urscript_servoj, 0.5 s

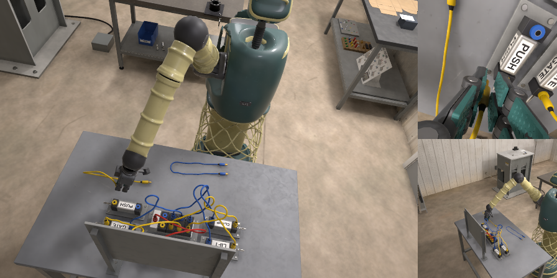R joints 142 6 -21 105 -15 -31 80, 705 -516 137, 2 -29 -96, 100 5 1, 13. Torso joints 641. Base. Camera 1301 -243 1299, -61 5 -79, -6 99 11
servoj([2.4782, 0.1114, -0.3601, 1.8270, -0.2663, -0.5492, 1.4024])
rq_move(224)
set_torso([0.641])
set_base([0.000, 0.000, 0.0000])

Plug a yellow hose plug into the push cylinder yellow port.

servoj([2.4040, -0.0132, -0.4139, 1.7941, -0.3304, -0.4557, 1.4060])
rq_move(238)
set_base([0.000, 0.000, 0.0005])
